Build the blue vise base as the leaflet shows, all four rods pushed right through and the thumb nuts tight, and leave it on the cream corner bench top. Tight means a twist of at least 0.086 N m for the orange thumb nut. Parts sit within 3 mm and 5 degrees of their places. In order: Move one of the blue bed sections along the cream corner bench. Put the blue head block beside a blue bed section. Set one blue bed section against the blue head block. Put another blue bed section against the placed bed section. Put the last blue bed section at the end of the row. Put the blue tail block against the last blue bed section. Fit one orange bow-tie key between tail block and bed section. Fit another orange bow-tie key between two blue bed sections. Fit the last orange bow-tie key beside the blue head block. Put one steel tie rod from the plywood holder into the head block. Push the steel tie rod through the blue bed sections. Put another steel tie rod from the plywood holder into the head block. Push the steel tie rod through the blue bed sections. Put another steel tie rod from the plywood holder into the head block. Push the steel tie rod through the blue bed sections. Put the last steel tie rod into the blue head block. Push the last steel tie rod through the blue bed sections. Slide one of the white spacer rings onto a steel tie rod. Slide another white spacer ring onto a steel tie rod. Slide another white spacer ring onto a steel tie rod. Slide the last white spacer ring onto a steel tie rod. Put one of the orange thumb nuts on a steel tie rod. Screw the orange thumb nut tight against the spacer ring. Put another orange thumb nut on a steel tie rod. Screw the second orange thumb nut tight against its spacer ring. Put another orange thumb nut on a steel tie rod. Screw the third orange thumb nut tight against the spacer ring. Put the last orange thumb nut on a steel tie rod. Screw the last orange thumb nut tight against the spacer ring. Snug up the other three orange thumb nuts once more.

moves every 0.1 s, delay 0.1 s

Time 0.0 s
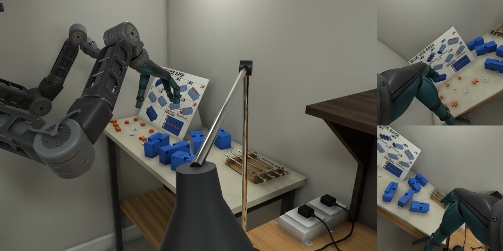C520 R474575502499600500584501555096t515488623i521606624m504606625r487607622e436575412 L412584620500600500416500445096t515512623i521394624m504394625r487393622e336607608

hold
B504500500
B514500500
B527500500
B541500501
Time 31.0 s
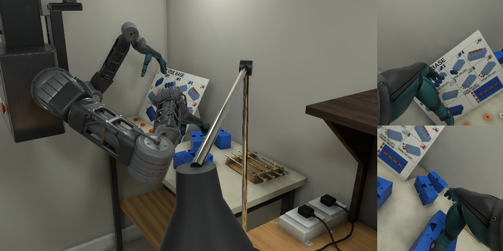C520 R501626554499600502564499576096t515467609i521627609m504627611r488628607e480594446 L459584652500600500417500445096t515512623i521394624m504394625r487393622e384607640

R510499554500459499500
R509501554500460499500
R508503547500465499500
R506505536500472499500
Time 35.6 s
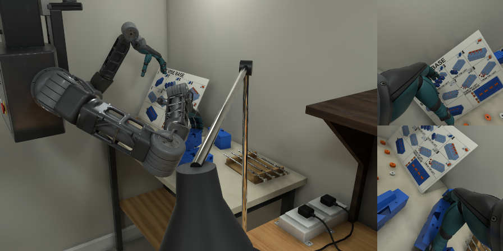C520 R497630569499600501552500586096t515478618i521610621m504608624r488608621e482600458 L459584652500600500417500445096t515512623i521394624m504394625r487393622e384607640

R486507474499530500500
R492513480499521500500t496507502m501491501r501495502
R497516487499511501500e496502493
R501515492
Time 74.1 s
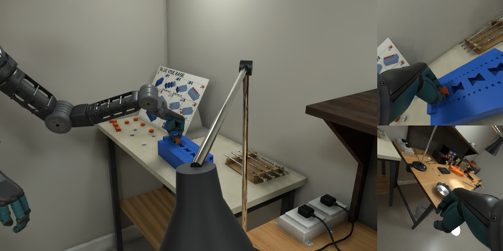C520 R402620413502600504590500456018t515530624i523563626m506563626r490541566e314589357 L487633566502600506422506438000t515463624i516444625m507455563r490457556e378607558

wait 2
L499500500
L499497500500500501500
L499496501502503506500
L500497503503506512500
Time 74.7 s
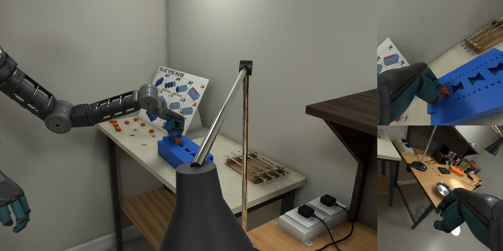C520 R401620413502600504590500456018t515530624i523563626m506563626r490541566e314589357 L487632566501600507421505438000t515463624i516444625m507455563r490457556e380606559

L501498503504507514500
L500498503504507513500
L499499501502505509500
hold
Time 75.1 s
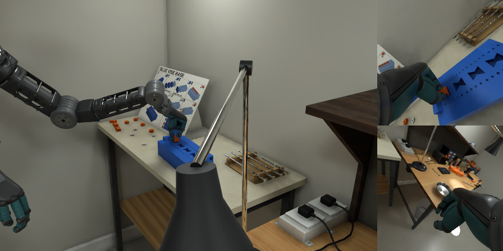C520 R402620413502600504590499456018t515530624i523563626m506563626r490541566e314589357 L486631567483598513416493447000t515463624i516444625m507455563r490457556e385601559

hold
hold
hold
L500501500
L500502500499501501500
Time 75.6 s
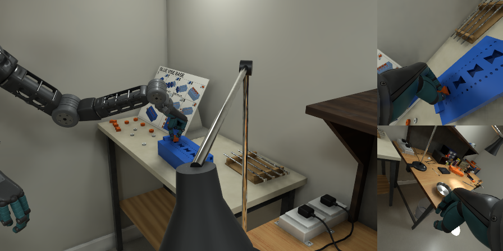C520 R402620413502600504590500456018t515530624i523563626m506563626r490541566e314589357 L486631567482597513415491447000t515463624i516444625m507455563r490457556e386601559

L500503500499501502500
L500503500
L501502500
L502501500
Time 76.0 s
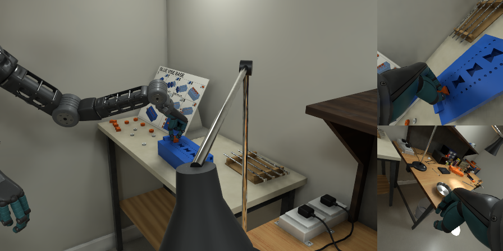C520 R402620413502600504590500456018t515530624i523563626m506563626r490541566e314589357 L486633567480597513415489448000t515463624i516444625m507455563r490457556e386600558

L503500500
hold
L502500500
L502500500
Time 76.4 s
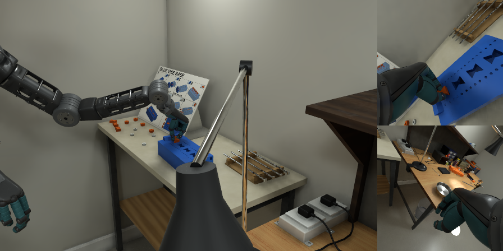C520 R402620413502600504590500456018t515530624i523563626m506563626r490541566e314589357 L487633567480597513415489448000t515463624i516444625m507455563r490457556e387600558

L501500499503500497500
L499500498506500493500
L497501497508500491500
L497501498507500491500
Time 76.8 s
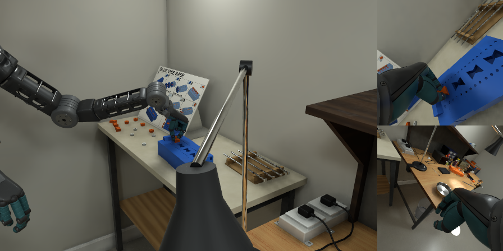C520 R402620413502600504590500456018t515530624i523563626m506563626r490541566e314589357 L487633567486597518415498448000t515463624i516444625m507455563r490457556e385601558

L498501499504500494500
L499501501502499498500
hold
L500500502
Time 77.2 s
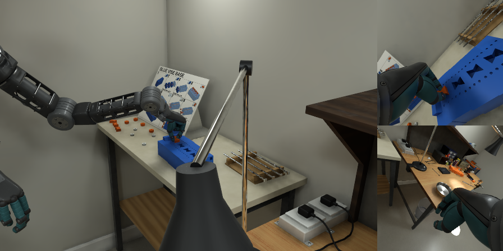C520 R402620413502600504590500456018t515530624i523563626m506563626r490541566e314589357 L487633567493597523415507447000t515463624i516444625m507455563r490457556e381604560

L500500502500499500500
L500500502
L499501501499500498500
L498501501498500496500
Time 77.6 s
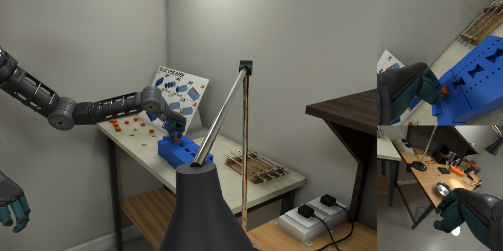C520 R402620413502600504590500456018t515530624i523563626m506563626r490541566e314589357 L487633568494597523416507446000t515463624i516444625m507455563r490457556e381605560

L497501501498500495500
L498501501498500495500
L498502500
hold
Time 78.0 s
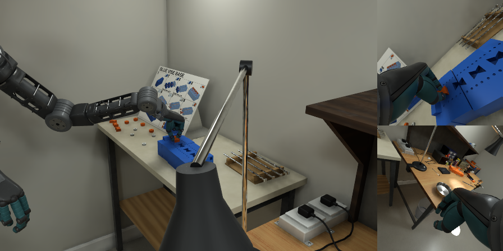C520 R402620413502600504590500456018t515530624i523563626m506563626r490541566e314589357 L486633568500598520416511446000t515463624i516444625m507455563r490457556e378606561

L498502499
L498502499500500500500
L498502499
L498502499
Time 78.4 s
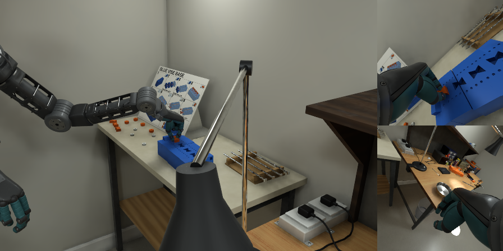C520 R402620413502600504590500456018t515530624i523563626m506563626r490541566e314589357 L486633568501598520416512446000t515463624i516444625m507455563r490457556e377607561

hold
L498502499
hold
L498502500
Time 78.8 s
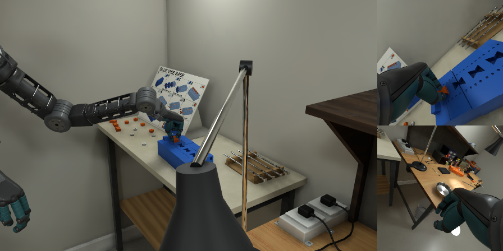C520 R402620413502600504590500456018t515530624i523563626m506563626r490541566e314589357 L486633567501598520416512446000t515463624i516444625m507455563r490457556e377607561

L498502500498500501500e500499504
L499503501496500502500
L500503501495500503500
L500503501495500503500
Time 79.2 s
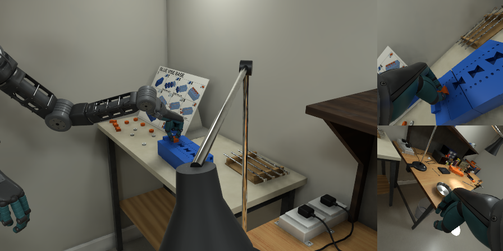C520 R402620413502600504590500456018t515530624i523563626m506563626r490541566e314589357 L485633567499599517416508446000t515463624i516444625m507455563r490457556e377607562

L500503502494500500500
L499503503492500497500
L499502502494500497500
L499502501
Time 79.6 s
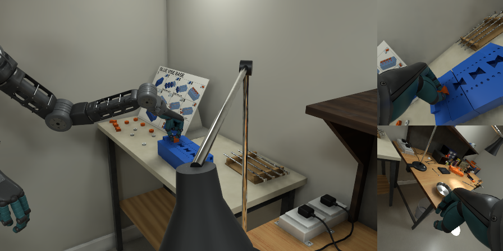C520 R402620413502600504590500456018t515530624i523563626m506563626r490541566e314589357 L486633568500600506416504445000t515463624i516444625m507455563r490457556e377607562

hold
hold
hold
L500500500
L500498500
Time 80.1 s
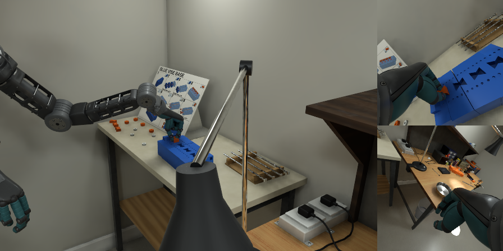C520 R402620413502600504590500456018t515530624i523563626m506563626r490541566e314589357 L486633568500600506416504445000t515463624i516444625m507455563r490457556e377607563

L501496498
L503495496
L505499495
L504503496
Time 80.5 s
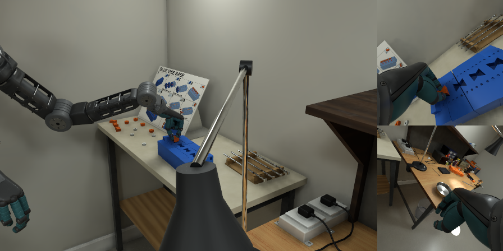C520 R402620413502600504590500456018t515530624i523563626m506563626r490541566e314589357 L486632567500600506416504445000t515463624i516444625m507455563r490457556e378606562

L502504498500500499500
L501503499t502478491
L500502500
hold
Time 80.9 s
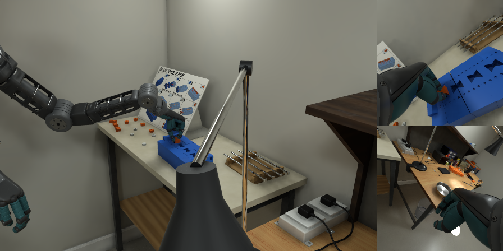C520 R402620413502600504590500456018t515530624i523563626m506563626r490541566e314589357 L487633566501600506416504445000t515463624i516444625m507455563r490457556e378607561

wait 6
L500500500t502483494i503518493
Lt501494498i501506498
Lt500501500i500499500
Lt500503500i500497500
Lt500504500i499496500
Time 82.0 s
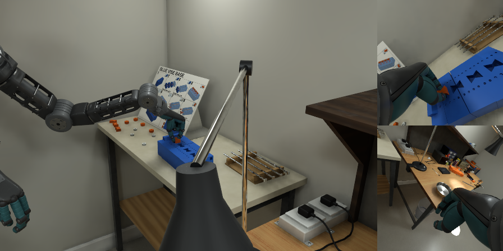C520 R402620413502600504590500456018t515530624i523563626m506563626r490541566e314589357 L487633566501600506416504445001t515465624i516442626m507455563r490457556e378606561

hold
Lt500503500
Lt500503500
hold
hold
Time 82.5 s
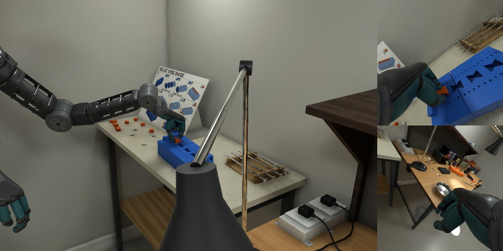C520 R402620413502600504590500456018t515530624i523563626m506563626r490541566e314589357 L487633566501600506416504445007t515469624i515439626m507455563r490457556e378606561

hold
L500499500498502501500
L500499501496503501500t501501500
L500498502496504501500t501500500m500500502r500501502
L500499502496504501500t500499500m500501505r500502506
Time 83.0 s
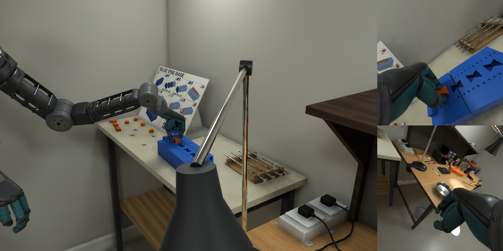C520 R402620413502600504590500456018t515530624i523563626m506563626r490541566e314589357 L487633566500600503415502447008t515470624i515439626m507455563r490457556e378606562

Lm500501504r500503507
Li500499499m499501507r500502506
Lm499500504r500501504
Lt500496500i501505500m500500506r500500503
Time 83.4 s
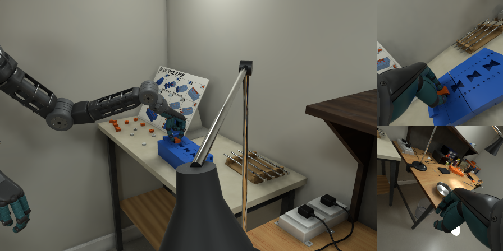C520 R402620413502600504590500456018t515530624i523563626m506563626r490541566e314589357 L487632566499600500413499450007t515469624i515438625m506457570r490460564e378606562

Li500503500
Lt500496500i500505500
Lt500496500i500505500
Lt500499500i500501500
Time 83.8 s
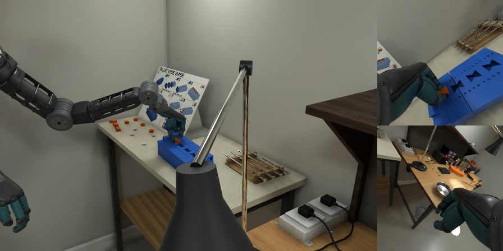C520 R402620413502600504590500456018t515530624i523563626m506563626r490541566e314589357 L487632566499600500413499450002t515466624i516441625m507457574r490460566e378606562

Lt501493498i501507497m500500499r500500499
Lt502486495i503513494m500500497r500500497
Lt502480492i503519492
Li503518492m500500497r500500497
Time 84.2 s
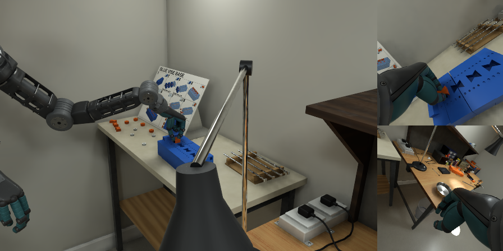C520 R402620413502600504590500456018t515530624i523563626m506563626r490541566e314589357 L487632566499600500413499450000t515464624i516443625m507457572r490460564e378606562

Li504519492m500500497r500500497
Lm500500497
L500499500500499500500t502485495i501516494m500500497r500500497
L499498500502496500500t502493498i494509496m500500497
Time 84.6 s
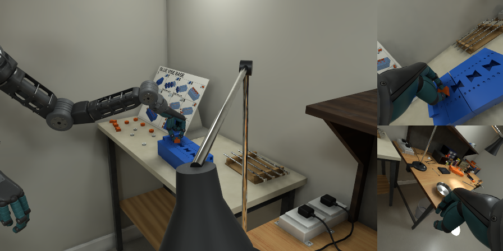C520 R402620413502600504590500456018t515530624i523563626m506563626r490541566e314589357 L487632566499600500413499450000t514462623i523444625m507457569r490460561e378606562

L499498499503494501500t505493498m500500497r500499497
L499500499503494501500t506492498i499508497m500500497
L500503499502496501500r500499498
L499505500t504489497m500499498r500499499
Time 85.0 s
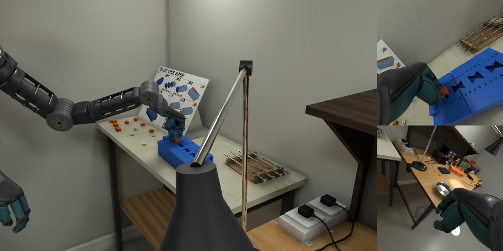C520 R402620413502600504590500456018t515530624i523563626m506563626r490541566e314589357 L487632566499600504418501443000t515464624i516443625m507456565r490459557e379606561

L499504500
Lt503488496i502511496m500499499r500499499
Lt503486495i502513495r500499499
Lt503484494i502515494
Lt503482493i503517493
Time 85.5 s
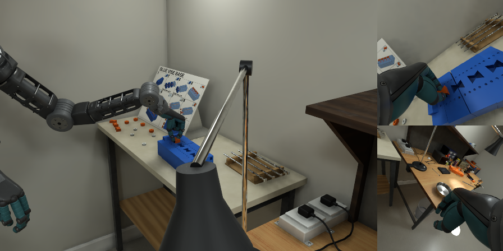C520 R402620413502600504590500456018t515530624i523563626m506563626r490541566e314589357 L487633566498600504418501443000t516464624i516443625m507455563r490457556e379606561

Lt504480492i504519492
Lt504479492i504520492
Li501520491
Li494520490
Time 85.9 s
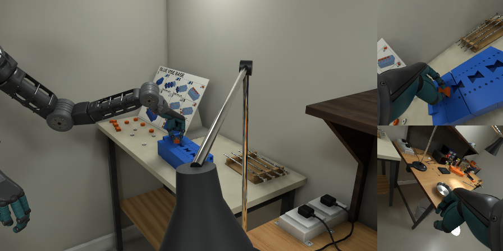C520 R402620413502600504590500456018t515530624i523563626m506563626r490541566e314589357 L487633566498600504418501443000t513461623i525446625m507455563r490457556e379606561

Lt509480492i496520490
Lt510483493i499516493
L500500500t511480492i501517493
L500498500t510478491
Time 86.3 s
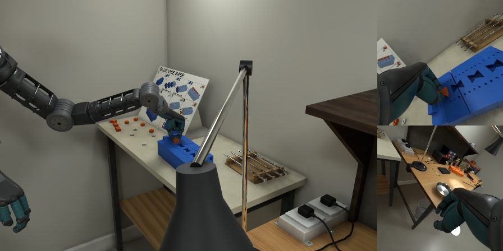C520 R402620413502600504590500456018t515530624i523563626m506563626r490541566e314589357 L487633566498600504418501443000t513463624i516445624m507455563r490457556e379606561

L500497501501497502500
L499497502503490505500i504519492
L499498502504486508500t504482493i503517493
L499499501504484509500t503488496i502510496
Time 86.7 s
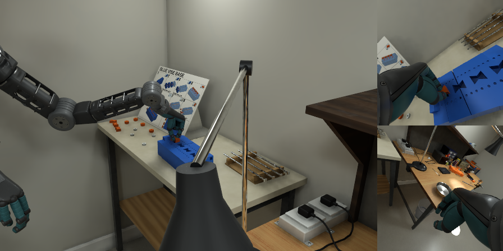C520 R402620413502600504590500456018t515530624i523563626m506563626r490541566e314589357 L486632567493600506424498436000t518463624i516444625m507455563r490457556e381605559

L499498502504484509500t501490497i501508497
L499498503505484509500
L499499502504488507500t501490497i501509497
L499499501502494504500
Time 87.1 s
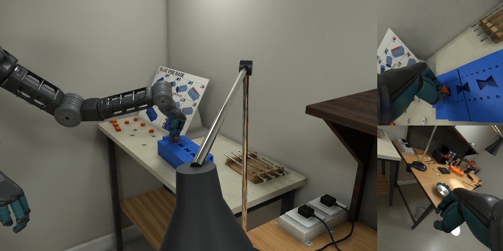C520 R402620413502600504590499456018t515530624i523563626m506563626r490541566e314589357 L485631568478597509441494420000t518464624i516443625m507455563r490457556e390598553

hold
L500500500
hold
hold
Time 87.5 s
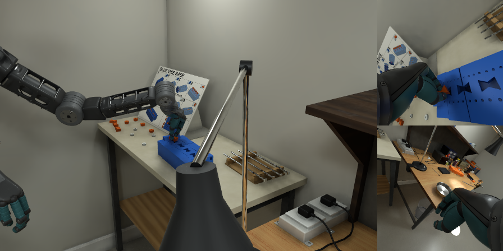C520 R402620413502600504590500456018t515530624i523563626m506563626r490541566e314589357 L485631568476597509443494418000t518464624i516443625m507455563r490457556e392596552

hold
L500498500
L500496500500501500500
L500495500499504499500
L500496500498507497500t500490497
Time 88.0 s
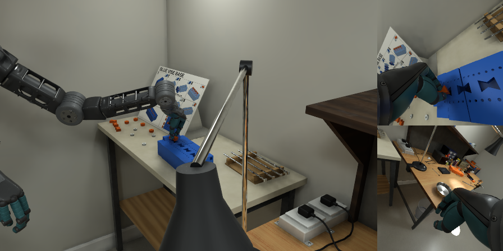C520 R402620413502600504590500456018t515530624i523563626m506563626r490541566e314589357 L485630568476597509443494418000t518464624i516443625m507455563r490457556e393596552

L500499499496511496500
L500501498495515495500
L501502498495518494500
L501503499495518494500
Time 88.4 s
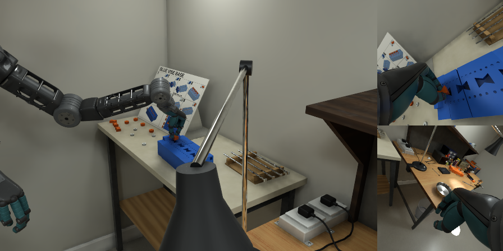C520 R402620413502600504590500456018t515530624i523563626m506563626r490541566e314589357 L486630567484598507428493431000t516464624i516443625m507455563r490457556e386601557

L501503499494517494500
L501503498494517494500
L501503499496513495500
L500504499497509497500
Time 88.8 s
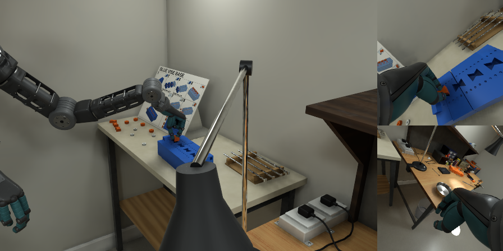C520 R402620413502600504590500456018t515530624i523563626m506563626r490541566e314589357 L486631567494600502413496452000t516464624i516443625m507455563r490457556e380605561

L500504499
L500505500
hold
hold
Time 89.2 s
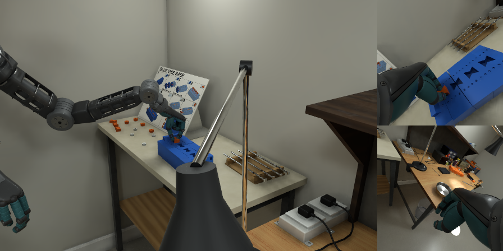C520 R402620413502600504590500456018t515530624i523563626m506563626r490541566e314589357 L486633566496600501410496457000t516464624i516443625m507455563r490457556e378606562

L500501500500500500500t500488496i502512496
Lt501485495i503514495
Lt501483494i503516494
Lt502481492i503518492
